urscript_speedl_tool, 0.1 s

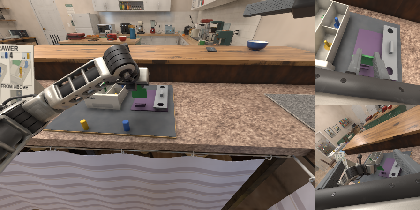R 143 -40 277, -60 12 79, 77 36 53, 110. L -80 216 465, 6 64 76, 100 0 -7, 25. Camera 343, 0 57 82, 100 0 0

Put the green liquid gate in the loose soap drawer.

speedl(in_tool([0.000, 0.000, 0.000, 0.00, 0.00, 0.00]), a=5) # right
rq_move(0) # right
speedl(in_tool([0.050, -0.062, 0.006, 0.00, 0.00, 0.00]), a=5) # left
rq_move(254) # left
